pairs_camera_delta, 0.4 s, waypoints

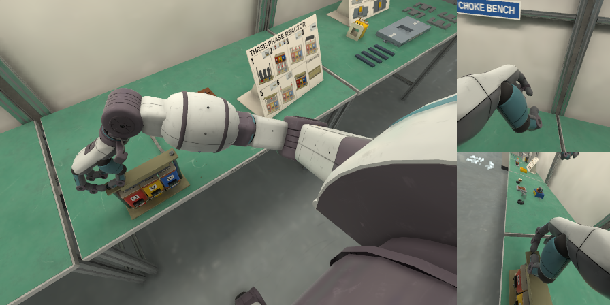R -335 94 623, 2 70 72, -99 10 -7, 0, tips 25 44 133, 33 69 136, 9 54 88. L -790 20 413, 12 -24 96, 84 54 2, 18, tips 24 -31 134, 25 -86 135, 8 -54 93. Base. Camera 1500, 0 -55 -83

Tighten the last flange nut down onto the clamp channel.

R: position x=+0 y=+1 z=-1 rotation rx=+0.0 ry=+0.0 rz=+0.1 thumb thumb_x=+2 thumb_y=+18 thumb_z=-9 index index_x=-3 index_y=-16 index_z=-10 middle middle_x=+0 middle_y=+0 middle_z=-5 | L: position x=+0 y=+0 z=+0 rotation rx=-0.1 ry=+0.0 rz=+0.0 grip=+1 thumb thumb_x=+0 thumb_y=+1 thumb_z=+0 index index_x=+0 index_y=+0 index_z=+0 middle middle_x=+0 middle_y=+0 middle_z=+0 | base forward=+0 left=+0 turn_left=+0.0
